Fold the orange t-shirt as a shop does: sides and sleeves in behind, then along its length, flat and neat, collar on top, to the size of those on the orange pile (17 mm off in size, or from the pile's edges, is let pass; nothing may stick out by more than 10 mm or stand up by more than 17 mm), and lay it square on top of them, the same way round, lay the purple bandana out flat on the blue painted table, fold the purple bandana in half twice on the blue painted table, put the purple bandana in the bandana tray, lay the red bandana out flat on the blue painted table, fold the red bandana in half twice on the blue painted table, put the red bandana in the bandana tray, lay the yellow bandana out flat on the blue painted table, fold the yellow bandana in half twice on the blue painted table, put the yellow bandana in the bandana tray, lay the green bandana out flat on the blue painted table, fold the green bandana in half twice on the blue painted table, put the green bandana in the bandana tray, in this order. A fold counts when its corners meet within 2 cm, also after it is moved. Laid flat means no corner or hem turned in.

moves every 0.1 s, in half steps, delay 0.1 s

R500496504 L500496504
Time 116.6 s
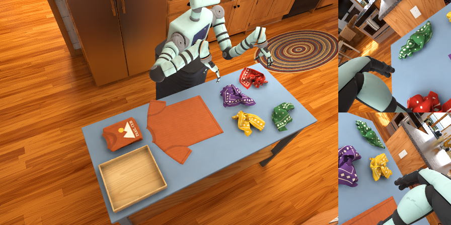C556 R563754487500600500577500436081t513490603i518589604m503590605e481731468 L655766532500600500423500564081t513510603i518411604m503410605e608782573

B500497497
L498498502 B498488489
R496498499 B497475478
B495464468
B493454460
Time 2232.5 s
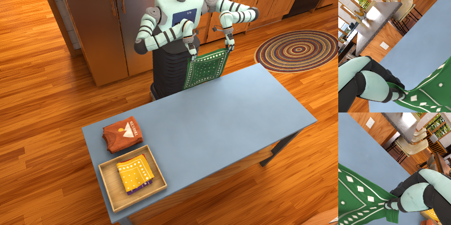C556 R533746512501600497535497406000t513537605i517545606m504539605e455726519 L594749540501600497452503588000t511468606i517456606m503460605e639723608

hold
hold
hold
hold
hold
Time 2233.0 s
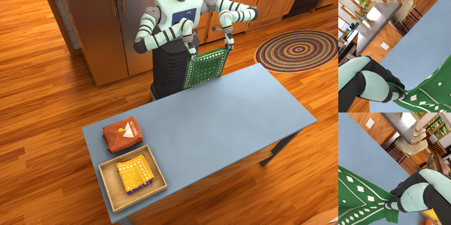C556 R533746513501600497535496406000t513537605i517545606m504539605e455726520 L593749541502600497452503588000t511468606i517456606m503460605e639723608

R500498502 L500498502
R500502500 L500500500
R503508494 L503506496
R506512487 L507512491
R508516485 L508514487
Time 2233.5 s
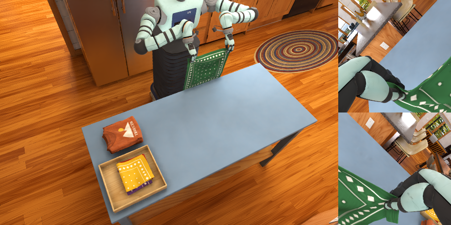C556 R533748512501600497535496406000t513537605i517545606m504539605e455728519 L594750540502600497453503588000t511468606i517456606m503460605e639724608

R510518483498498500500 L510518485
R511520478 L512520484498498498500
R511522478 L512520482
R511524476 L512522480
R513526474498500498500e513544504 L511524478
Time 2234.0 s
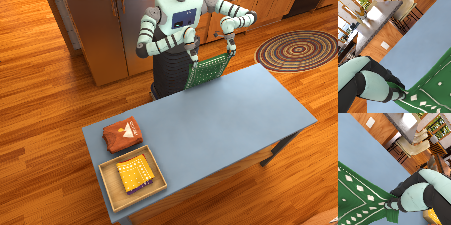C556 R537754506501600496535496407000t513537605i517545606m504539605e457735520 L597756534502600497452504588000t511468606i517456606m503460605e638730607

R513526474 L513524478
R513524476498498500500 L513524478498498500500
R511522476 L511520478
R511522476 L512520480498500498500
R511520476 L510518481
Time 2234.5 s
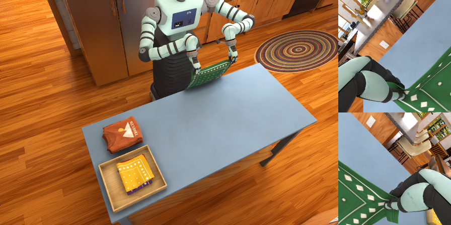C556 R540762498501600496536495407000t513537605i517545606m504539605e461744521 L601764528502600496451504587000t511468606i517456606m503460605e637737605

R511520478 L509518479
R511520476 L511520476
R511518474 L511518476
R511518474 L513518476500500500500
R513518474 L511518474
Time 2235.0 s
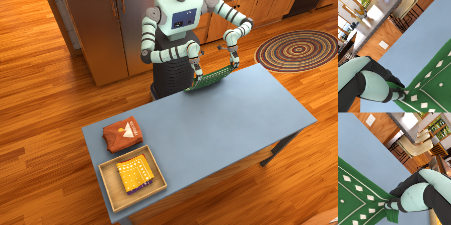C556 R544768490501600496536495407000t513537605i517545606m504539605e464748522 L604770521502600496451505587000t511468606i517456606m503460605e635741604

R513520474 L511518474
R511520474500500500500 L513518474
R511520476 L513520476
R511520476 L511520476500500500500
R509520479500500500500 L509520479
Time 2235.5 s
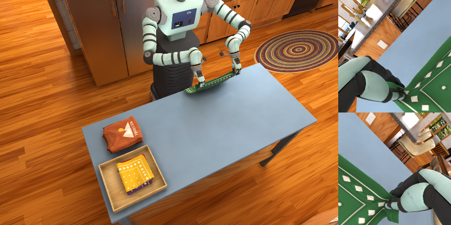C556 R548775483501600496536496407000t513537605i517545606m504539605e468751523 L608776513502600497451504587000t511468606i517456606m503460605e632745601

R510520481502500500500 L508520481500500500500
R510522481 L508522483500500502500
R510526481 L510524483
R508530483502500502500 L510528481502500502500
R508532481504500501500 L510530481504500501500
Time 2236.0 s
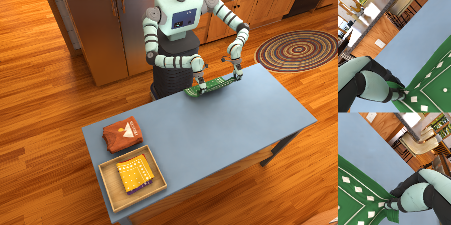C556 R551782476501600498536498407000t513537605i517545606m504539605e472753523 L611784507501600498451502587000t511468606i517456606m503460605e629748598

R508532481504500501500 L508530483504500501500
R508532483504500501500 L508530483
R508530485504500501500 L506530483502500502500
R506528485 L506528487504498501500
R506524487502500500500 L505522489504500501500
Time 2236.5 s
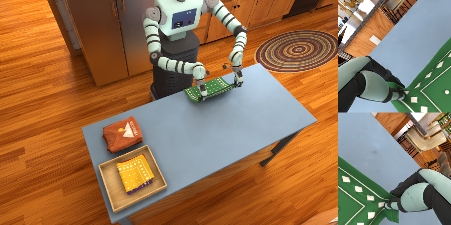C556 R553792471499600502536503407000t513537605i517545606m504539605e477754525 L613793502499600502451498587000t511468606i517456606m503460605e624751594

R503520490504500501500 L505518491502500502500
R501514496 L503512494
R502506498 L502506498500500502500
R500500500 L500502500
L498498502
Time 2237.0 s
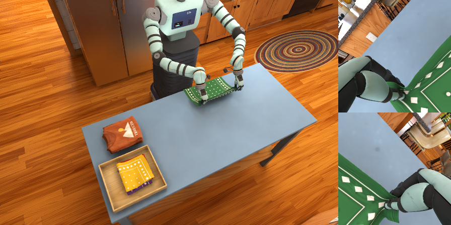C556 R554797468498600505536505407000t513537605i517545606m504539605e481755526 L615798499497600504451495587000t511468606i517456606m503460605e621752591

hold
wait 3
B501500500
B509500500
B522500500
B534500500
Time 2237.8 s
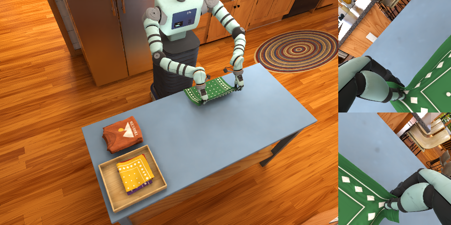C556 R555796468498600504536504407000t513537605i517545606m504539605e482755524 L615797499497600504451495587000t511468606i517456606m503460605e621752590

B541500500
L503504492502500500500 B543500500
B538500500
B527500500
L494486517 B512500500
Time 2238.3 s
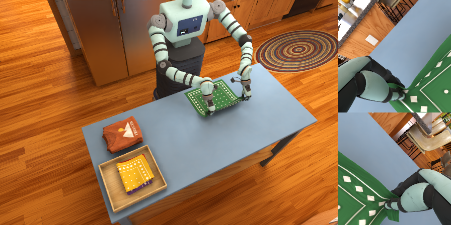C556 R565798447498600505536506407000t513537605i517545606m504539605e491755505 L625799477497600505451494587000t511467606i517456606m503460605e630752571

hold
hold
hold
hold
hold
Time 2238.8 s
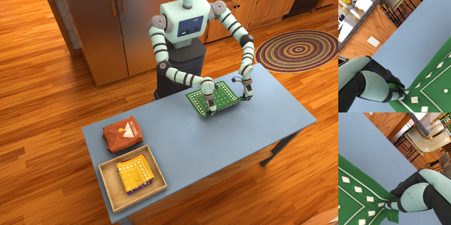C556 R565796447498600504536504407000t513537605i517545606m504539605e492755503 L625797478498600504451495587000t511468606i517456606m503460605e632752569

hold
hold
R497492506500500500500
hold
hold
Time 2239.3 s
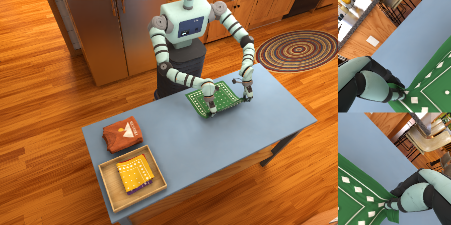C556 R565797445498600505536505407000t513537605i517545606m504539605e492755503 L625798476497600505451495587000t511468606i517456606m503460605e631752568

hold
hold
hold
hold
hold
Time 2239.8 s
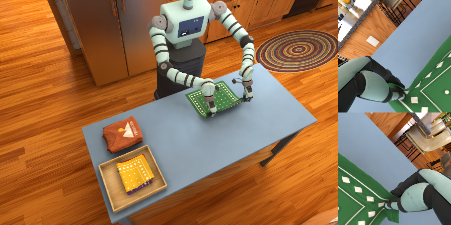C556 R565797445498600505536505407000t513537605i517545606m504539605e492754503 L625798476497600505451495587000t511468606i517456606m503460605e631752568

hold
hold
hold
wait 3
R497496506 L497496506 B501500500
R493496511 L495496511 B504500500
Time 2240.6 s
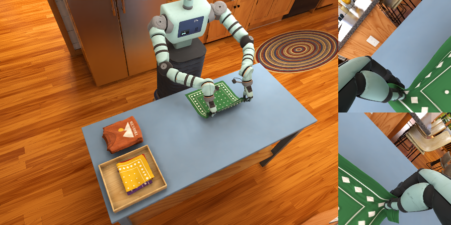C556 R565797445498600505536505407000t513537605i517545606m504539605e492755503 L625798476497600505451495587000t511468606i517456606m503460605e631752568

R490498515 L492498515 B508500500
R490500517 L490498517 B511500500
R490500519 L492498517 B511500500
R492498519 L492498519 B510500501
R492494517 L490496517 B508500501
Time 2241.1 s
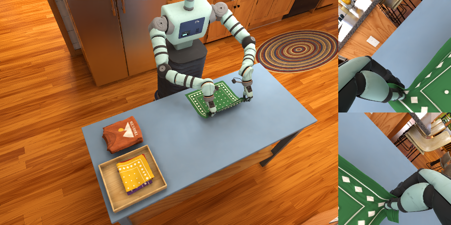C556 R565797446498600504536505407000t513537605i517545606m504539605e490757499 L625798476498600504451495587000t511468606i517456606m503460605e635753567

R494492513 L494494513 B505500500
hold
hold
hold
hold
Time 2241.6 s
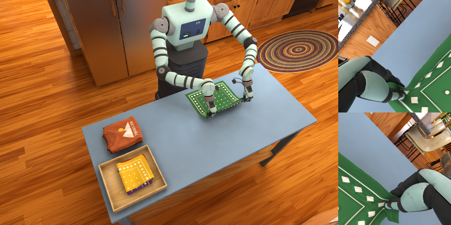C556 R565797445498600505536505407000t513537605i517545606m504539605e489757497 L625798476497600504451495587000t511468606i517456606m503460605e638753567

hold
hold
R500500500502500502500 L500500500502500502500
R500504500506500501500 L500504500506500503500
R500510496508502503500 L503510496511498505500
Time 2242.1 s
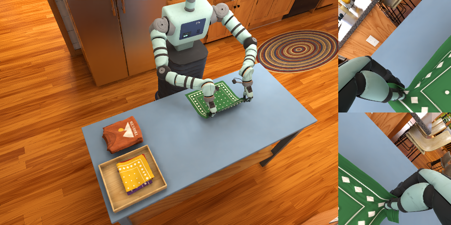C556 R565797445497600506536506407000t513537605i517545606m504539605e490757497 L625798476497600505451494587000t511467606i517456606m503460605e637753566

R501516492513502504500 L505514491513498508500
R503520492515500506500 L505518491515498510500
R503522492515500506500 L505520491517498508500
R503520494513502504500 L505518491515500506500
R501518496511502505500 L503516494511500507500
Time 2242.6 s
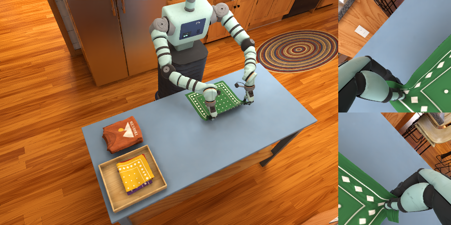C556 R566803443493598518535519408000t513537605i517545606m504539605e498755498 L627803474489598519451478584000t511467606i517456606m503460605e631752560

R501514496508500503500 L503514496507500505500
R502514498506500501500 L502514498506500503500
R500514498504500501500 L502514498506500503500
R498516496504500503500 L502514498504500501500
R500514498504500503500 L502514498504500501500
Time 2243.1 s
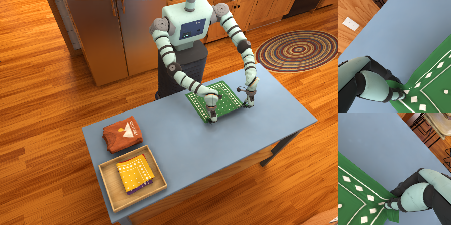C556 R567808441491596526534528410000t513537605i517545606m504539605e506753499 L628809472484595527453468582000t511467606i517456606m503460605e623751554

R500512498504500501500 L502512498504500501500
R500510500 L500510500502500502500
R498508502502500502500 L498508502502500502500
R497504504 L499504504e444476473
R495500509e524486511 L499500508e447476476
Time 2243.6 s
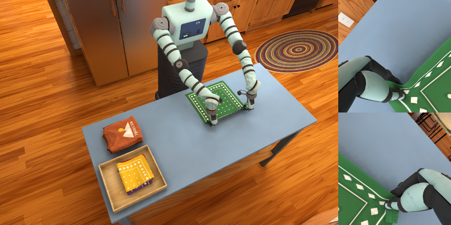C556 R567813440489595530533532411000t513537605i517545606m504539605e518747504 L628813470482593531453464581000t511467606i517456606m503460606e612748548

Re511494505 Le466486486
hold
hold
hold
R495496507
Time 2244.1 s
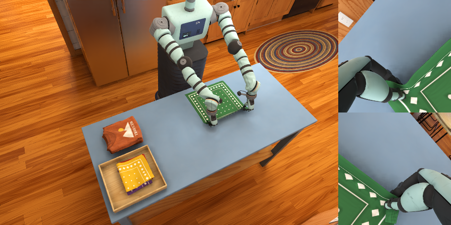C556 R567814440488595530533532411000t513537605i517545606m504539605e522745505 L628814470482593531453464581000t511467606i517456606m503460606e604744544

hold
hold
L497494510
hold
hold
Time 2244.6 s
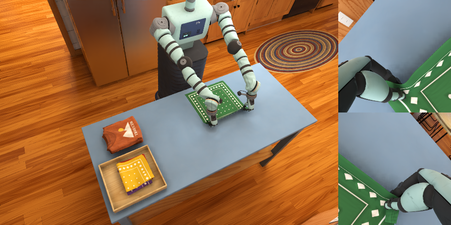C556 R567814440488595530533532411000t513537605i517545606m504539605e521746505 L628814470482593531453464581000t511467606i517456606m503460606e604743544

hold
hold
hold
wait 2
R495496507498500498500t501517493i499486494m500496497e466522486 Lt503480492i499513495m501504497
R493496511496500497500t500505497i500495498m500504499e434542474 Lt502491496i500504498m500497499
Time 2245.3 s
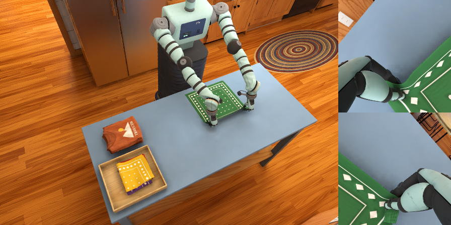C556 R568814440489595530533532411000t513537605i517545606m504539605e521746505 L628814470482593531453464581000t511467606i517456606m503460606e603743544

R489498511496500497500t500492499i500507500m500513501e443538481 L497496504498500498500t501503498i500494499m500489500
R489498509496502497500t500498499i500500499m500504500e467522492 Lt501498499i500500499m500497500
R495498509496500497500t500493500i500503499m501508501e481512496 L499496506t501503499i500492500m500494500
R497498506496500499500t500490500i500507499m500508499 Lt500508500i500490500m500492500
R497498506496500499500m500508500 L499498506498500498500m500492500
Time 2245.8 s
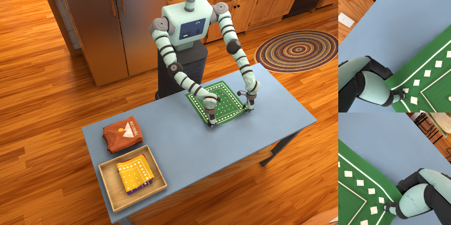C556 R566814441491596526533527410003t513532604i518548605m503548605e508754501 L628814470483594530453465581003t513468604i518453605m503452605e602743543

R497498504496500499500t500494500i500506500 L499496504
R494498503496500499500 L499496506i500498500
R494496503496500499500t500497500i500502500m500503500 L501496506498500498500t500502500i500499500m500498500
R496496502496500499500t500496500i500504500m500505500 L500496504t500505500i500496500m500496500
R494496501496500499500t500496500m500504500 L500496504498500498500
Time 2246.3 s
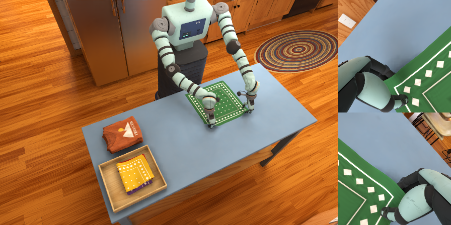C556 R566815441492597522534523409019t513524604i518555605m503555605e504756500 L629814469484594529453467582018t512476604i518445605m503445605e602743543

R494496497496500499500 L505498505496500499500
R493496495496500497500 L507498505496500499500
R493496495496500499500 L506496503496500497500
R493496495496500499500t500497500i500502500m500502500 L508496503496500497500t501502500i500498500m500498500
R493496495496500499500 L508496503496500499500
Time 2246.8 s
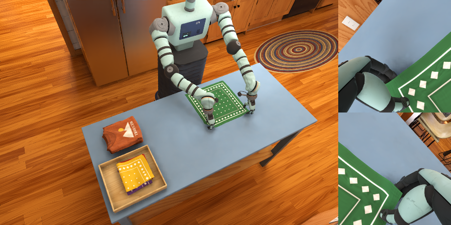C556 R564815439494598518534519408025t513520604i518558605m503558605e502757499 L631815468486596526452471583026t512480604i518441605m503442605e602744544

R493496495496500499500t500498500 L509496505496500499500
R495496493496500499500 L509496505496500497500t500501500
R495494493496500499500 L509496505496500497500
R493494493 L509496505496500499500
R493494493496500499500 L509494505496500499500
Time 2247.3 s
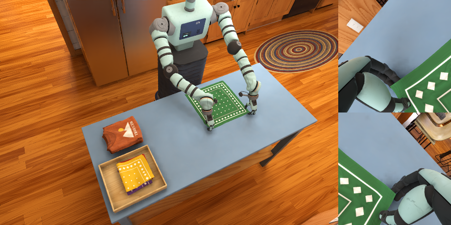C556 R563815436495599514534515407029t513518604i518560605m503560605e501757499 L634815467488597522451475584029t513482604i518440605m503440605e604744544

R495494493 L510492503496500499500
R495494493 L508494503e547522520
R498494496498500498500 Le538520517
hold
L497494508
